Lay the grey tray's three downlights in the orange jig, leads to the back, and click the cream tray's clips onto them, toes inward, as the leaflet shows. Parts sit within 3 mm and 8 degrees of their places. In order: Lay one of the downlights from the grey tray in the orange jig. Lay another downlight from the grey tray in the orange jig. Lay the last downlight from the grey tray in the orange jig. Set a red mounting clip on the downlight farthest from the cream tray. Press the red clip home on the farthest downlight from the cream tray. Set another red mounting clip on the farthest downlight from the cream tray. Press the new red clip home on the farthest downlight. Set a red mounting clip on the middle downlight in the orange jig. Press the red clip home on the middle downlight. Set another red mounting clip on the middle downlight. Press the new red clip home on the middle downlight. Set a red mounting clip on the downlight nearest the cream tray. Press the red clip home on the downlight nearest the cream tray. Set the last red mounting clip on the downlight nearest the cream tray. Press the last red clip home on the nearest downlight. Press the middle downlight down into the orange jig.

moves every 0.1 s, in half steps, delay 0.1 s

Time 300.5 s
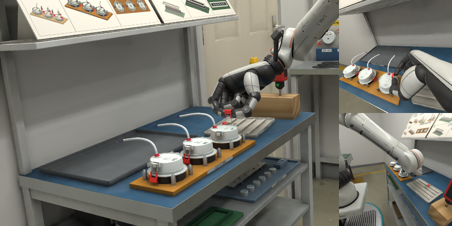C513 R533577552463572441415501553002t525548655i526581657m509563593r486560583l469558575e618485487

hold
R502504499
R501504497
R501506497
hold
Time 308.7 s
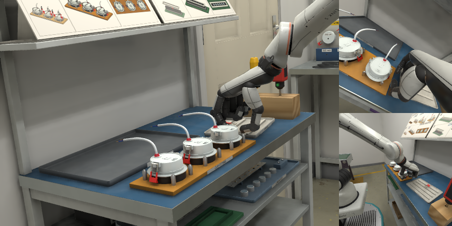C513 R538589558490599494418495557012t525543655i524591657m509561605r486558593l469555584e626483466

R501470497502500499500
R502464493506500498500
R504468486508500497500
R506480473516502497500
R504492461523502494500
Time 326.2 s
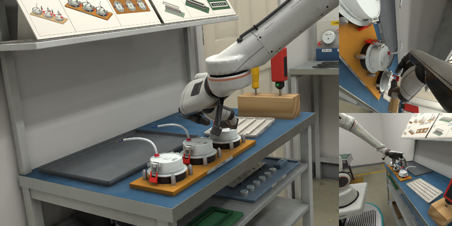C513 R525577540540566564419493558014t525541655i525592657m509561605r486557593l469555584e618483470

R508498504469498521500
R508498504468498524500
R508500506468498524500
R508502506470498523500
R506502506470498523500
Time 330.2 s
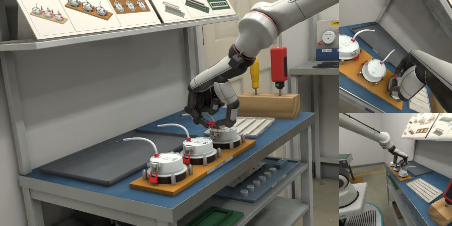C513 R521579534502599512418495556005t525546655i525584657m509562602r486557591l469556582e638485461

R493520485500500500500
R496520489502500499500
R497522492504500499500
R501522496504500499500
R501522497504500499500
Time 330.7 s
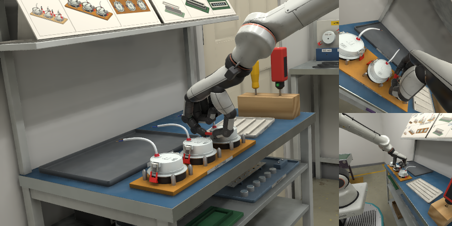C513 R519584531503599514418495556005t525546655i525584657m509562602r486557591l469556582e636484463

R503520501506500498500
R505520503505500496500
R505518503
R504512501502500499500t500501500i500499500
Rt500499500i500501500
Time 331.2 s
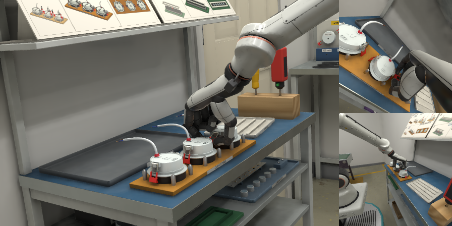C513 R519589532505598517417495556005t525546655i525584657m509562602r486557591l469556582e634484465

Rt500498500i500502500
R501500497t500497500i500502500
Rt500497500i499503500
Ri499505500m500500501r500500501l500500501
Ri499504499m500500502r500500502l500500502
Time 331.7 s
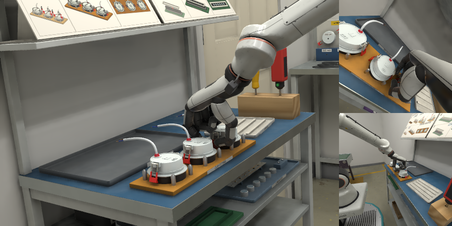C513 R520589532505598517417495556010t524543655i525587657m509562602r486557591l469556582e634484465

Rt500501500m500500503r500500502l501500502
Rt500501500l501500501
R502498499r500500501
R504484499
R504470499
R508464499497500503500
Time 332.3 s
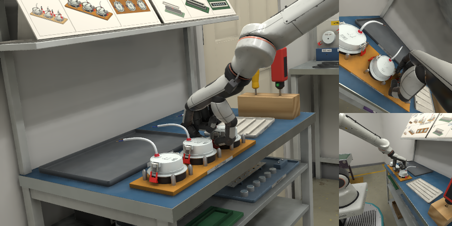C513 R520588532505598517418495556011t524543655i525591656m509561605r486557594l470555584e635484465

R513468502494500506500
R523480507491498511500
R530496507488498515500
R530502509487500517500
R526500508487500517500
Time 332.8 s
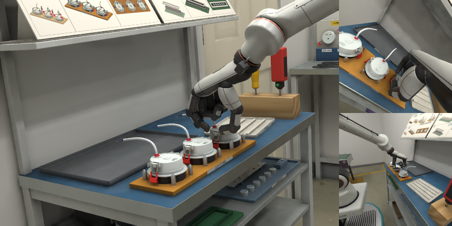C513 R524581533496599510417491556011t524543655i525591656m509561605r486557594l470555584e642486458

R522498508492500513500
R512500504496500506500
hold
hold
hold
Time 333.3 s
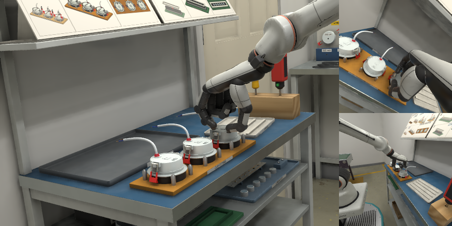C513 R526581534488599504418488556011t524543655i525591656m509561605r486557594l470555584e643486455

hold
hold
R501500497
R501500496
hold
hold
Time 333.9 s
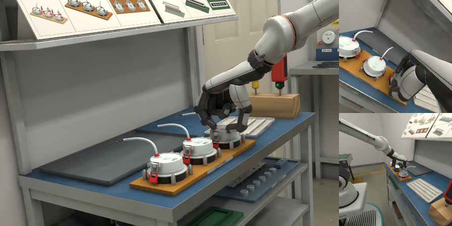C513 R526581534488599504418488556011t524543655i525591656m509561605r486557594l470555584e643486455

R504504501501496502500
R505506503501494502500
R504508501
R504510499
R503510497
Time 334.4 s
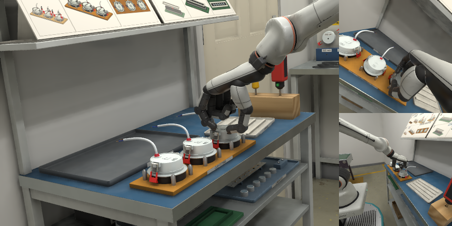C513 R527582534487599504417487554011t524543655i525591656m509561605r486557594l470555584e642486455

R501508497
R501506497
hold
hold
R501498497i500501501
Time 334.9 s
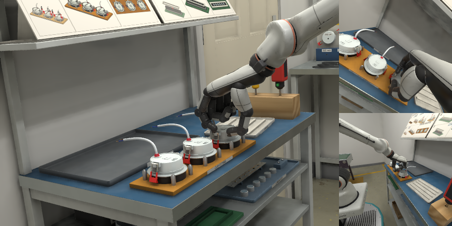C513 R527583534487599504417487554011t524543655i525590656m509561605r486557594l470555584e642486455

R501492497499502498500
Ri500500501
R501498497500502500500
R501504497
R501506497
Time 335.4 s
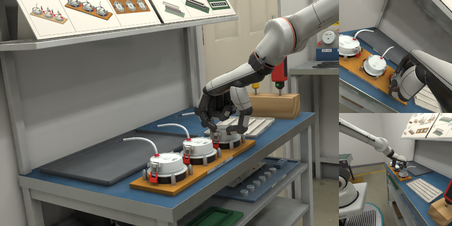C513 R527583534488599504418488555011t524543655i525591657m509561605r486557594l470555584e642486455

R503506497
R503506497
hold
R502504499
hold
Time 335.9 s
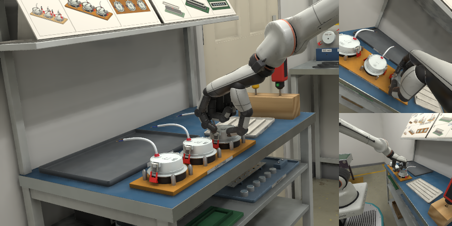C513 R527583534488599504418487555011t524543655i525590657m509561605r486557594l470555584e642486455

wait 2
R501506497
R501508497i499500500
R503508497
hold
Ri499501501
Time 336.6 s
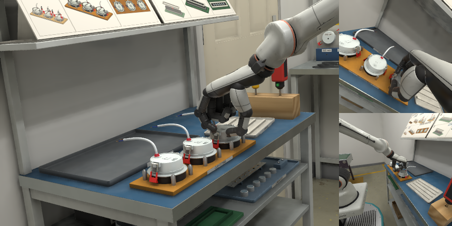C513 R526584534487599504418487555011t524543655i525590656m509561605r486557594l470555584e642486455

hold
Rt500498500i499502502
R501506497504500494500i499503502
R497502499509502489500
R493500498512502485500
R489498499514502485500i499503502
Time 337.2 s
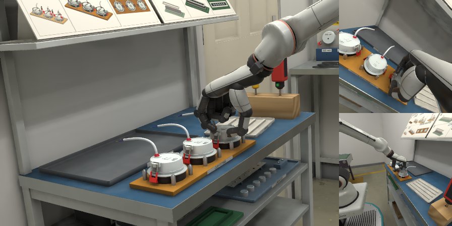C513 R526583534491599507418488555013t524541655i525591656m509561605r486557594l470555584e642486456

R489494499516502484500i499503502
R488492502519502481500i499502501
R488490502523502480500i500500499
R488492502521502482500i500498499
R490496501516502486500
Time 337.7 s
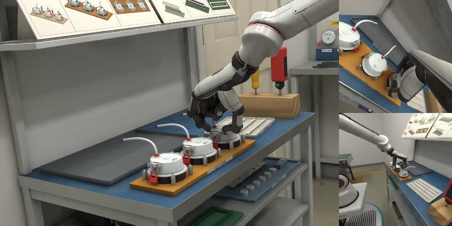C513 R524582536508597523417493556015t524541655i524594658m509561605r486557594l470555584e639485462

R496508499509502490500i500499499
R499518498505500496500
R502522499
R504520499
R502512499
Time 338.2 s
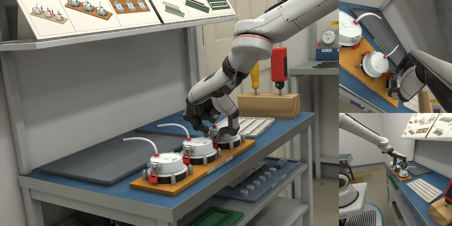C513 R523584537515594531418495556014t524541655i524592656m509561605r486557594l470555584e635484465

hold
hold
hold
R503502497
R503504497
R504506499
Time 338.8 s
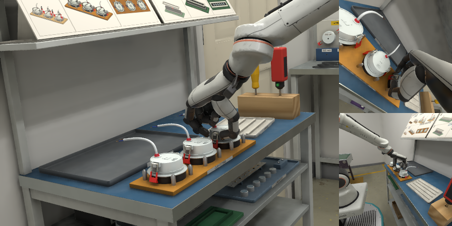C513 R523585537515594531417494556014t524541655i524592656m509561605r486557594l470555584e634484466

R502508499
R502508499
R502506499
R504506499
R504506499
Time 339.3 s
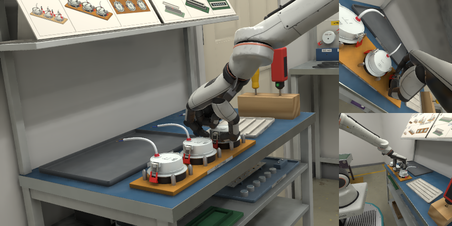C513 R523587537515594531417495556014t524541655i524592656m509561605r486557594l470555584e633484466

R502506499
R502506499
hold
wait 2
Rt500504500i501495500
hold
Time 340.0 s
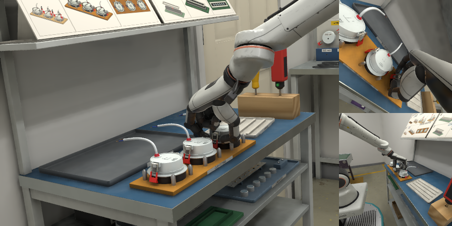C513 R523588537515594531417494556014t524541655i524592656m509561605r486557594l470555584e633484466

Rt500504500i501495500
Ri500495500
Rt500502500i500495500
Rt500503500i500495500
Rt500504500i501495500
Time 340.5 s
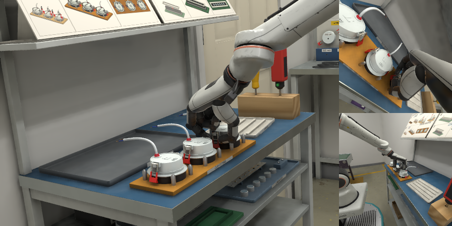C513 R523588537515594531417494556005t525546655i525585657m509561605r486557594l470555584e633484466

Rt500500499i500499499
Rt500501498i500499498m500500496r500501497l500501497
Rt500503498i500497498r500500496l501500496
Rm500500495r500500496l501500496
Ri500497500m500500496r500501496l500501497
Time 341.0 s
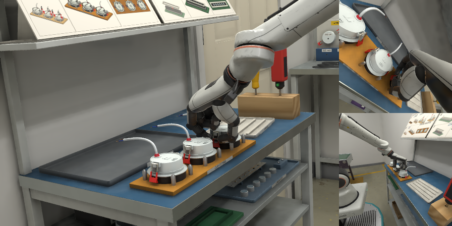C513 R523588537515594531417494556004t524547654i526583656m509562602r486557591l470556582e633484466

hold
Rm500501498r500501498
Rl501500499
hold
R504496499
R504492499
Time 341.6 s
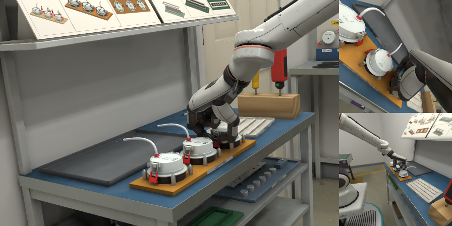C513 R523588537515594531417494556003t524548654i526582657m509563597r486558587l470557578e633484466

R502492499
R502494499
hold
hold
R502502499
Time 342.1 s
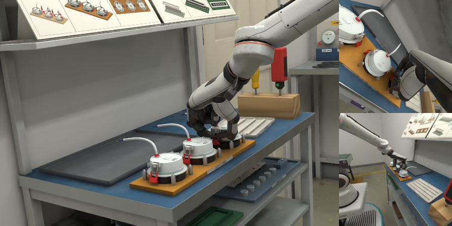C513 R523586537515594531417494556003t524548654i526582657m509563597r486558587l470557578e634484466

R502504499
hold
R501504497
R501506497t501502500i501497498m500500499
R504508499
